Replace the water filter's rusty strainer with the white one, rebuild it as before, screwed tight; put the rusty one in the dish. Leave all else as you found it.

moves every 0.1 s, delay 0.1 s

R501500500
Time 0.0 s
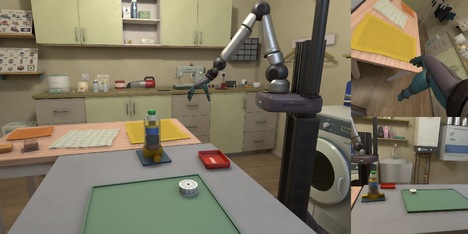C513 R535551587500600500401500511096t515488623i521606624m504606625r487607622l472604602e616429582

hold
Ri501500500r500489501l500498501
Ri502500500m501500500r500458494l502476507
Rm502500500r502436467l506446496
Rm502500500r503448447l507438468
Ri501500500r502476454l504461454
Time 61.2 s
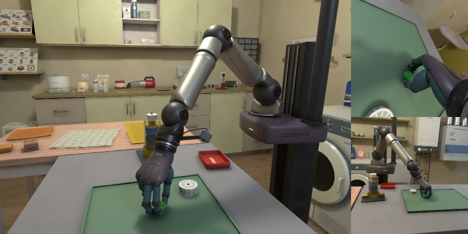C513 R489587375501600500454500411025t515527624i524566625m506567625r490543556l478542551e536479458

Rm500492497
hold
hold
Rt500512497i499493498m501494498
Rt500508498i499495499m500496499
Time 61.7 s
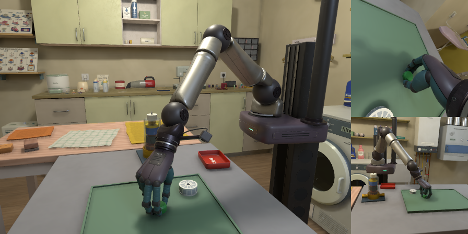C513 R489587375501600499454500411025t515527624i523566625m506566625r490543556l478542551e536479459

Rt500502500i500499500m500499500
Rt500499500i500502500m499501500
Rt500497500i500504500m500504500
Rt500494500i500507500m500507500r500500501l500500501
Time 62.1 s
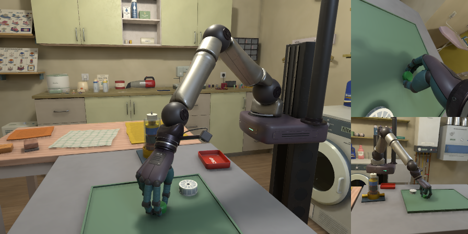C513 R489587375501600499454500411027t515525624i523567626m506567625r490543556l478542551e536479459

Rt500484500i500516500m500516500r500499504l501498503
Rt500482500i500513500m500513500r500497505l501497504
Rt501485500i500510500r500498506l500499503
Rt500497500i500502500m501504500r500499503l500499502
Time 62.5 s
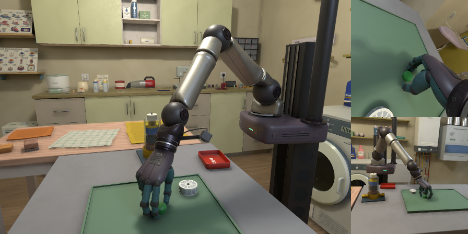C513 R489587375501600499454500411053t515513624i523581626m506581625r490541559l479540553e536479459

Rt500503500r500500502l500500502
Rr500500502
Rl500500502
R501498501r500500502
R501494501r500500502l501500502
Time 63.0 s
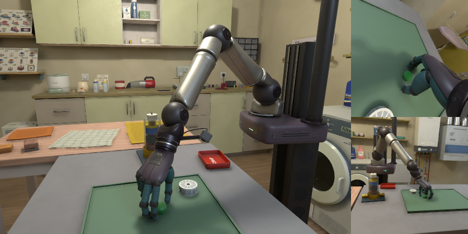C513 R489587375500600499454500411058t515510624i523583626m507584625r490540564l478540557e536479459

R501489501m499500500r500500502
R501481501m500499500
R501473505500501500500l500500501
R499463516500504500500m500499500
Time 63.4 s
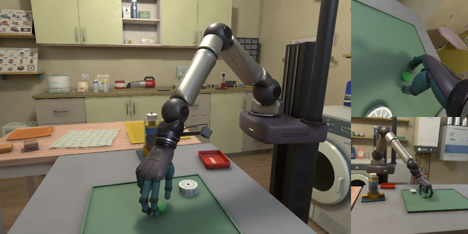C513 R489583375500600499454500411058t515511624i523583626m506584625r490540566l479540559e537477459

R496455530500508501500
R494453545500510500500
R493455554500511500500
R493459560500512500500
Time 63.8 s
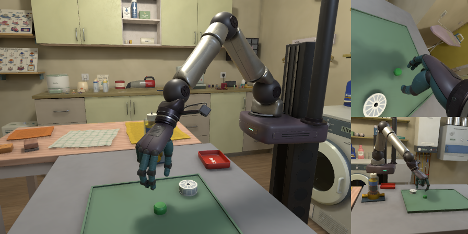C513 R488569384500600499447499415058t515511624i523583626m506583625r490540566l478539559e543467465

R492462562500512500500
R492465563501512500500
R492467565501512500500
R492468566501512500500
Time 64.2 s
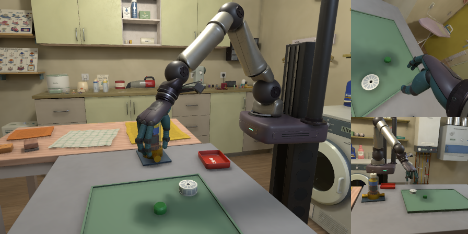C513 R485557404500600499436499423058t515511624i523583626m506583625r490540566l478539559e551456478

R492469567500512500500
R491471567500512500500
R491473568500512500500
R491474568501512500500
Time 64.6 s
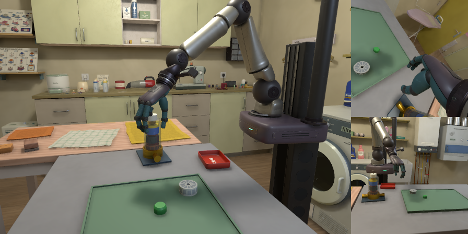C513 R482547426499600499426499433058t515511624i523583626m506583625r490540566l478539559e561449489

R492475568501512500500
R492477568501512500500
R492481566500511500500
R492486560500510500500
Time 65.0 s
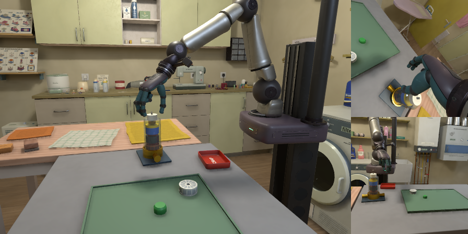C513 R478540448499600500417499444058t515511624i523583626m506583625r490540566l478539559e570445496

R494493551500508500500
R495498538500507500500
R497502526
R499502514
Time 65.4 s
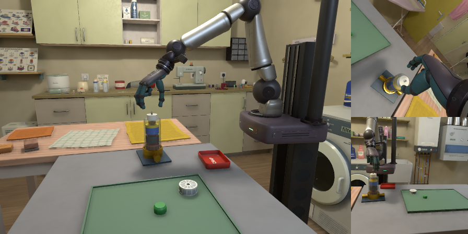C513 R476537463499600500413499451058t515511624i523583626m506583625r490540566l478539559e574444500

hold
hold
hold
R501507501
R501515502500501499500
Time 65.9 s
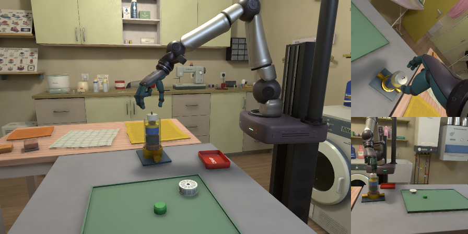C513 R476538466499600500412499452058t515511624i523583626m506583625r490540566l478539559e574444500

R501521502
R501522501
R501519501
R501516501
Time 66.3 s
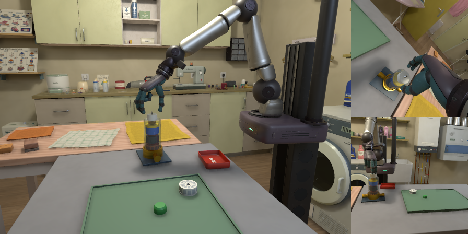C513 R476544466500600500412500453058t515511624i523583626m506583625r490540566l478539559e571445501

R501510501
hold
hold
hold
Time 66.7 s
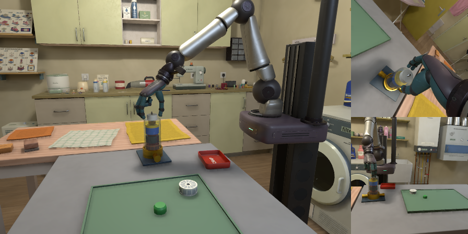C513 R476548466500600500412500453058t515511624i523583626m506583625r490540566l478539559e569446502

hold
Rt500505500i500496500m500495500
hold
Rt500505500i500496500m500495500
Rt500504500i500495500m500495500
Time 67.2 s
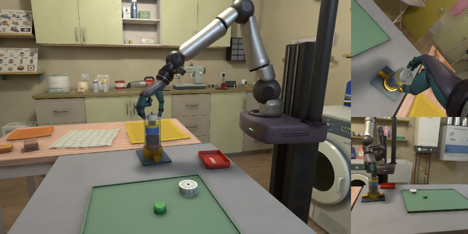C513 R476548466500600500412500453050t515514624i523580626m506579625r490540566l478539559e569446502

Rt500504500i500495500m500495500
Rt500504500i500494500m500495500
Rt500504500i500494500m500495500
Rt500504500i500494500m500495500
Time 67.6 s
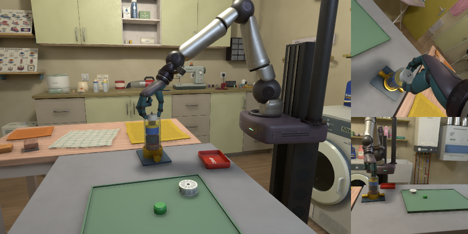C513 R476548466500600500412500453040t515519624i523574626m506573625r490540566l478539559e569446502

Rt500504500i500494500m500495500
Rt500499500i500499500m500495500
Rt500504499i500496499m500498499
Rt501511498i499493498m500496498r500500498l501500498
Rt501518496i499490497m500494497r500500497
Rt501518496m500492497l501500497
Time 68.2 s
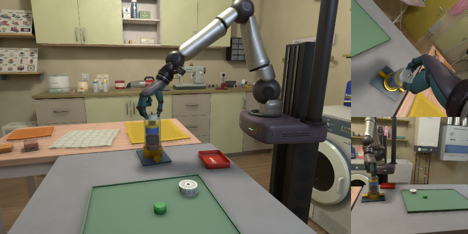C513 R476548466500600500412500453034t515521624i524571626m506570625r490540565l479539558e569446502

R501495501i499489497r500500497
R501489501i499489498r500500497l500500498
R501479501l500500498
R501470500t502517496r500500497l500500498
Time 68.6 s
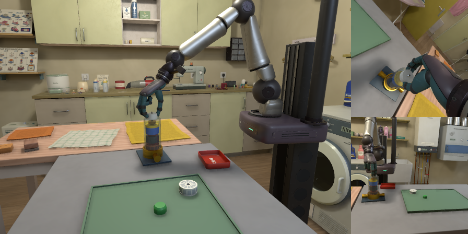C513 R476547466500600500412500453033t515522624i524570625m507569625r490540561l479540555e569446501

R501463500
R501460500r500501497l500501498
R501459501
R501458501
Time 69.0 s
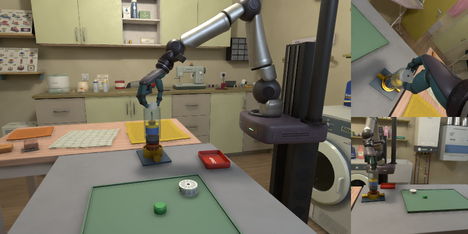C513 R476535466500600500412500453033t515522624i524570626m507569625r490540558l479540553e575444500

R501459501r500501498l500501498
R501459501
R501459501
R501459501t503517496r499502499
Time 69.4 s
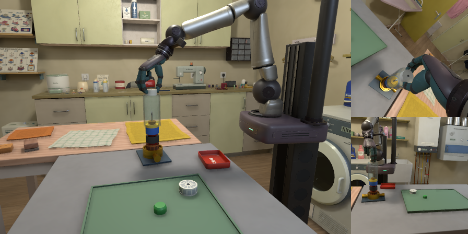C513 R476522466500600500412500453033t515522624i524570626m507569625r490541556l478541551e580443499

R501459501
R501459500
R504460493500498500500
R508463480500495500500
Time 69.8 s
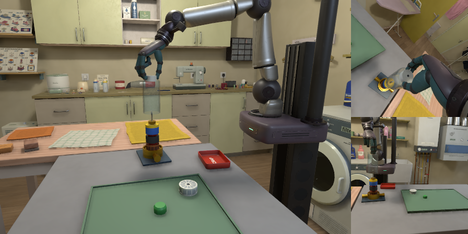C513 R476509466500600500412500453033t516522624i524570626m507569625r490543556l478541551e584442498

R513471464500491500500
R518484449500489500500
R520498441500489500500
R522509438500489500500
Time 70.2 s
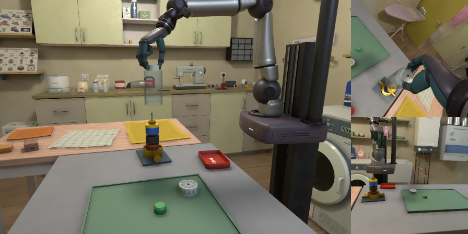C513 R479501454500600500416500445033t516522624i524570626m507569625r490543556l478541551e585442497

R522515438500488500500
R521518438500488501500
R521521438500488500500
R521523439499488500500
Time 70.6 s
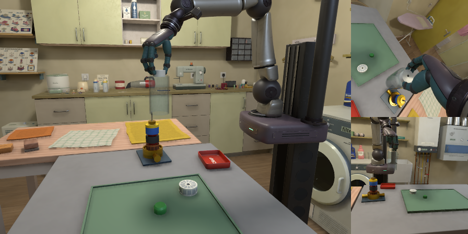C513 R486506433500600501424500435033t516522624i524570626m507569625r490543556l478541551e583442495

R521524439499488500500
R521525440499488500500
R521526441500488501500
R520527442500488500500
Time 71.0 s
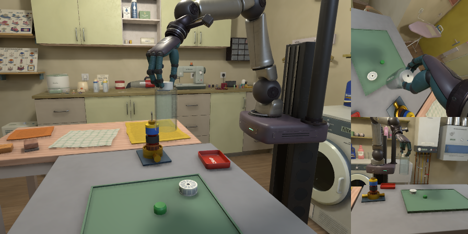C513 R492514413500600500434500425033t516522624i524570626m507569625r490543556l478541551e576444492

R520528442500488500500
R520528442499488500500
R520529442499488500500
R520530442499488501500
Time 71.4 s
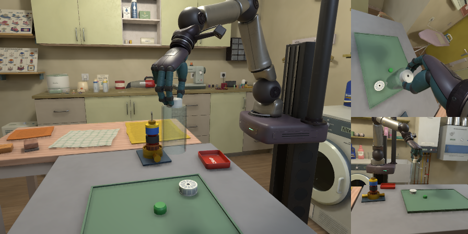C513 R499524393500600501445501417033t516522624i524570626m507569625r490543556l478541551e566447485

R520531443499489501500
R520532443499489500500
R520532444500488500500
R519533445500488500500
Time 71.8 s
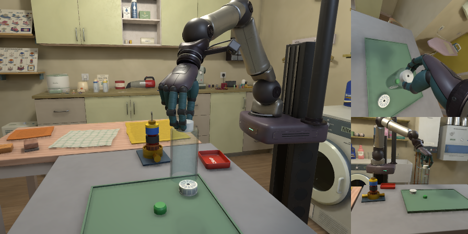C513 R505534374500600500456500410032t516522624i524569626m506569625r490543556l478541551e558453475

R518533447500489500500
R517533452499490500500
R515530459499491500500
R512526469499493500500
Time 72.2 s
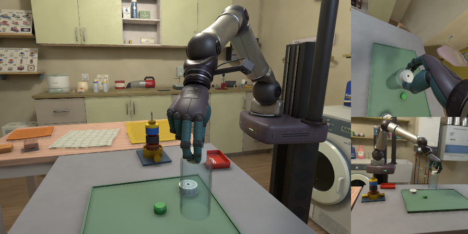C513 R510546357500600501468501405032t516522624i524569626m506569625r490543556l478541551e551463462

R508521479499495501500
R505515489
R503511496t500517496m500493498
R501508500
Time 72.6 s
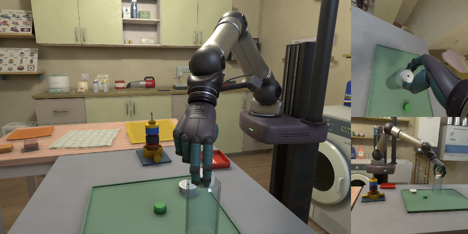C513 R513553350500600500473500404032t516522624i524569626m506569625r490543556l478541551e548469455

R501506501
R501503501
hold
hold
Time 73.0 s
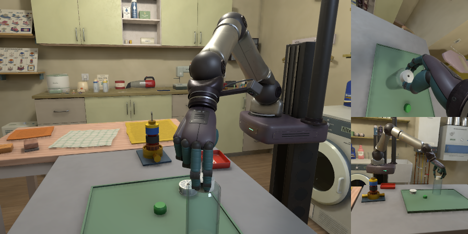C513 R513555350499600500473500404032t515522624i524569626m507569625r490543556l478541551e547470454

Rt501513497i498493498m500494498
Rt500504499i499498499m500498499
Rt500499500i500501500m500501500
Rt500497500i501503500m500504500
Rt500496500i500505500m500505500
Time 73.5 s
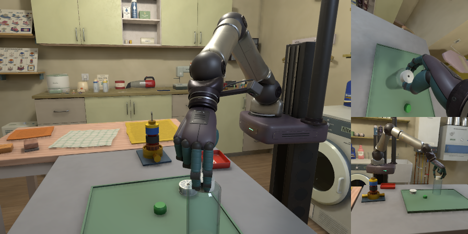C513 R513555350499600500473500404034t515520624i524570625m507570625r490543556l478541551e547470454

Rt500490500i500513500m500512500r500498504l500499504
Rt500493500i499513500m500509500r500499504l500499503
Rt500496500i499511499r500498507l501498506
Ri499502499l501500503
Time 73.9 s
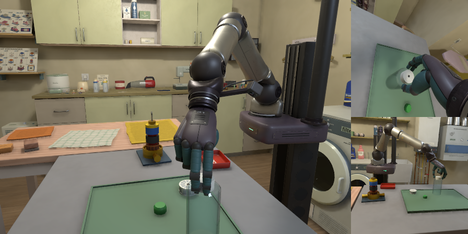C513 R513555350500600500473500404053t515513624i524581626m507580625r490541559l478541553e547470454

Ri500498500r500500504l500500503
Rr500500502l500500502
Rr500500502
Ri500499500
R501495501r500500502l501500501
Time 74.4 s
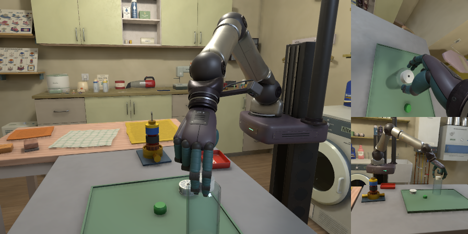C513 R513555350500600500473500404055t515512624i524582625m507581625r490541565l478540558e547470454

R501491501
R501484501
R500479504500501500500l500499501
R495475520500508500500
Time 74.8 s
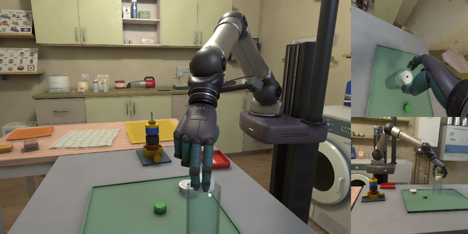C513 R513552350499600500473500404054t515512624i524582625m507581625r490541566l479540559e548469454

R489474538500515500500
R484477554500522500500
R482481562500525500500
R481484566500527500500
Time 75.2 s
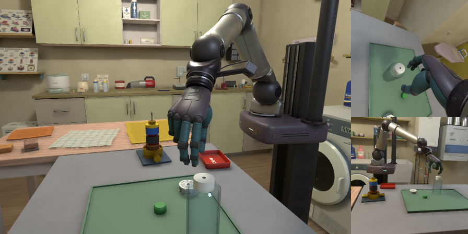C513 R509544361500600500457500410054t515512624i524582625m507581625r490541566l478539560e553461461

R480486567500528500500
R480487568500528500500
R480489568501528500500
R480490568501527500500
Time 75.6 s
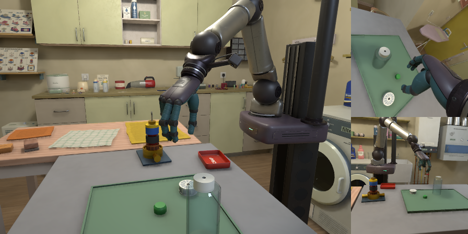C513 R502540383500600500432500427054t515512624i524582625m507581625r490541566l478539560e565452469

R480490568500527500500
R480491568500528500500
R480491568500528500500
R480492568501528500500
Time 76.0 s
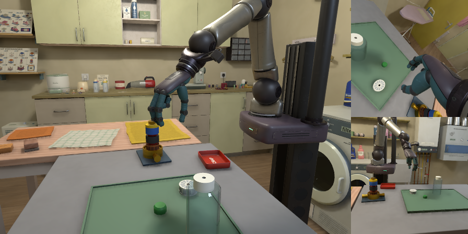C513 R495537405500600500412500452054t515512624i524582625m507581625r490541566l478539560e575446475

R480493568501528500500
R480494568500527500500
R480495568500527500500
R480496569500528500500
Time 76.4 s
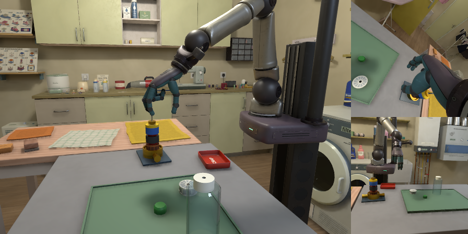C513 R488535426500600500402500481054t515512624i524582625m507581625r490541566l478539560e580444479

R480497568501528500500
R480499568501527500500
R481500566501526501500
R483504559500524501500
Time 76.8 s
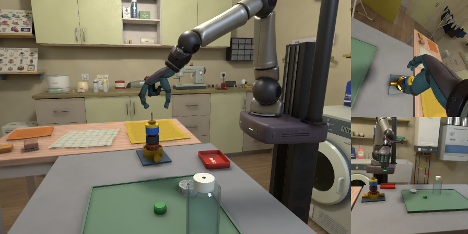C513 R481535448500600500401500512054t515512624i524582625m507581625r490541566l478539560e582444481

R486506550500520500500
R490508537500515500500
R493508526501511500500
hold
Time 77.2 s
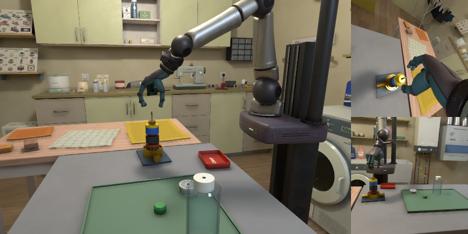C513 R476537464500600500406500534054t515512624i524582625m507581625r490541566l478539560e579444480

R500502507
R501500503
hold
hold
R501503501500505500500t500505500i500495500m500496500
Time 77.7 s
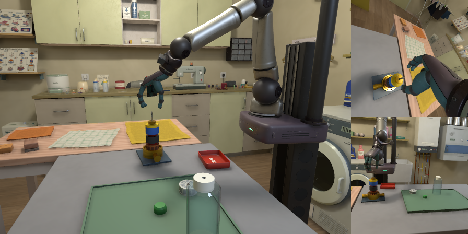C513 R476538466500600501407500537054t515512624i524582625m507581625r490541566l478539560e578445479

R501507501499510500500
R501515501499519500500t500505500i500495500m500496500
R501521501500527500500t500504500i500496500m500496500e482510477
R501526501500533500500t500504500i500498500m500498500r500500499l501500499
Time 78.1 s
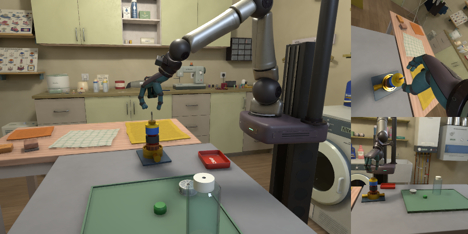C513 R476540466500600500411500546046t515517624i524577625m507578625r490541566l478539560e577445477

R501527501500536501500t500502500i500498500m500498500r500499500l501500500
R501526501500534501500t500504500i500498500m500498500r500500499l500501499
R501522501500529500500t500499500i500501500m500501500r500499500l500501500
R501516501500522500500t500506500i500497500m500497500r500500499
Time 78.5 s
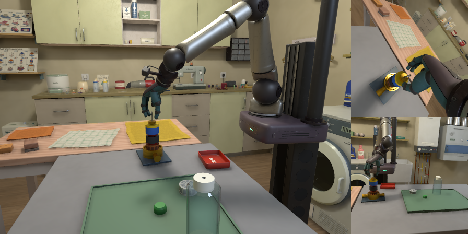C513 R476549466500600500435500576040t515520624i524574625m507575625r490540566l479539559e569451467

R501511501500515500500t500499500i500501500m500500501r500500501l500500501
R501506501500509500500t500499500
Ri500501500m500501500
hold
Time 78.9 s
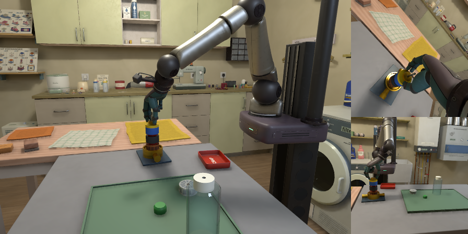C513 R476554466500600500452500588038t515521624i524574625m507574626r490540566l478539560e565455461

hold
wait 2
Rt500505500i500496500m500495500
R501500501500499500500
Ri500496500
